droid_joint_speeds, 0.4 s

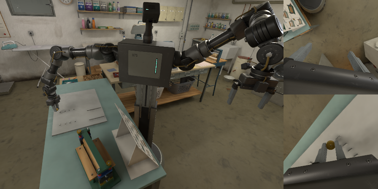R joints 53 88 -123 72 -21 16 -10, 164 -757 887, 0 -1 -100, -100 -8 0, 24. L joints -17 135 18 105 -71 40 127, 426 486 1356, 0 0 -100, 0 100 0, 110. Torso joints 920. Base. Camera 980 140 1668, -84 -14 -52, -20 98 5

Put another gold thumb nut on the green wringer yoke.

[0.35, -0.04, 0.40, 0.58, -0.71, -0.56, -0.90, 0.89, 0.01, -0.01, 0.00, 0.01, 0.00, 0.00, 0.00, 0.00, 0.000, 0.000, 0.000, 0.000]
